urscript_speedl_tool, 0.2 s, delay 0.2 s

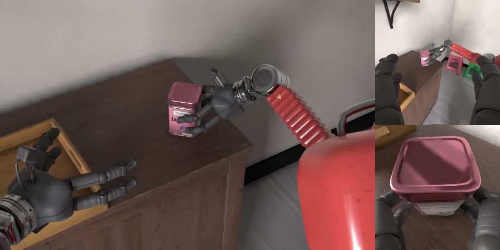R 9 893 1020, -80 58 18, 22 0 98, 66, tips 18 -42 146, 18 41 146, -18 40 146, -18 -41 146. L -148 591 570, 48 18 86, 87 -5 -48, 126, tips 18 74 147, 18 -74 147, -18 -74 147, -18 74 147. Camera 1740, 0 67 74, 100 0 0

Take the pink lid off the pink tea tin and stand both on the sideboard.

speedl(in_tool([0.020, 0.000, -0.015, 0.00, 0.00, 0.00]), a=5) # right
rq_move(151) # right
set_thumb([0.000, 0.000, 0.000]) # right
set_index([0.000, 0.000, 0.000]) # right
set_middle([0.000, 0.000, 0.000]) # right
set_ring([0.000, 0.000, 0.000]) # right
speedl(in_tool([0.000, -0.009, 0.013, -0.04, -0.09, 0.01]), a=5) # left
rq_move(2) # left
set_thumb([0.000, -0.025, 0.000]) # left
set_index([0.000, 0.025, 0.000]) # left
set_middle([0.000, 0.025, 0.000]) # left
set_ring([0.000, -0.025, 0.000]) # left
